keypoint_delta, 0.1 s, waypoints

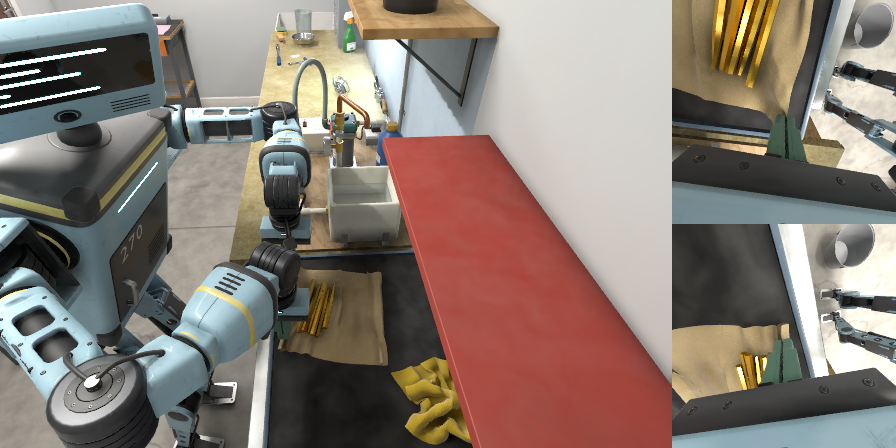R -107 710 448, -1 100 0, -100 -1 0, 2. L -111 698 644, 0 100 -1, -100 0 1, 1. Base. Camera 746, 0 67 74, 100 0 0

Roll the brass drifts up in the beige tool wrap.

R506488498504500500495500502 L517485498505500500496500500 B500500500
